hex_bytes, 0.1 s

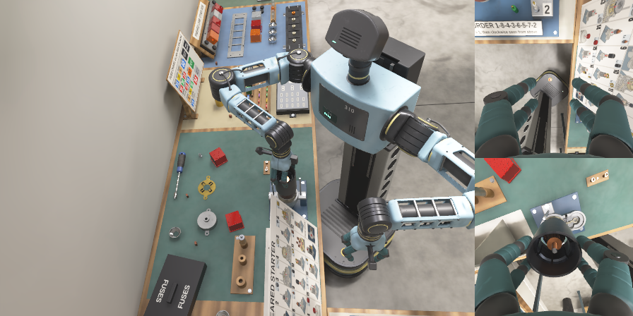R -11 1121 734, 1 100 0, 38 0 92, 61, tips 19 -38 130, 19 39 131, -19 41 131, -19 -40 131. L 188 1044 406, -1 100 0, -100 -1 9, 50, tips 19 33 131, 19 -33 132, -19 -33 131, -19 34 131. Base. Camera 2124, -13 80 59, 99 16 0

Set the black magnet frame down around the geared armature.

7FF8018198008008009608008008008008008008008008008008008008008008008008008008C6800800800800800800800800800800800800800800800
